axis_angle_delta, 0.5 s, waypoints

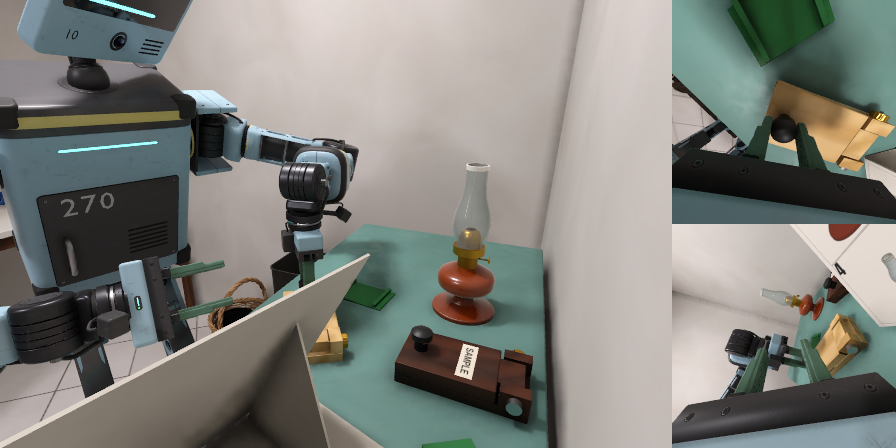R 504 18 1018, 28 96 2, 47 -12 -87, 44. L 449 227 920, 0 0 -100, 87 -49 0, 32. Base. Camera 983 -201 1283, -68 65 -33, 70 72 -1

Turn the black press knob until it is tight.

right rotation: -0.75 0.38 0.54 0.6
left position: 0.0 0.0 0.0; rotation: 0.00 0.00 -1.00 21.9; gripper: 0.0
base: 0.1 0.0 0.0
